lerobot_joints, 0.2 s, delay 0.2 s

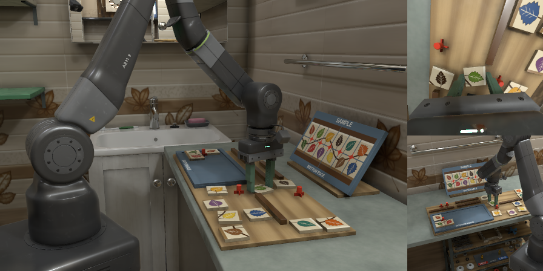R joints 10 40 93 0 47 88, 509 -144 877, 0 0 -100, -99 13 0, 50. Torso joints 440. Base. Camera -188 -773 1215, 62 76 -22, 77 -63 -1
{"j1.pos": 9.8, "j2.pos": 39.7, "j3.pos": 93.3, "j4.pos": 0.0, "j5.pos": 47.0, "j6.pos": 87.8, "grip.pos": 45, "t1.pos": 440.0, "forward.pos": 0.0, "left.pos": 0.0, "turn_left.pos": 0.0}

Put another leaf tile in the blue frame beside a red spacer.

{"j1.pos": 9.6, "j2.pos": 37.1, "j3.pos": 92.3, "j4.pos": 0.0, "j5.pos": 50.6, "j6.pos": 86.8, "grip.pos": 44, "t1.pos": 440.1, "forward.pos": -0.1, "left.pos": -0.1, "turn_left.pos": 0.0}
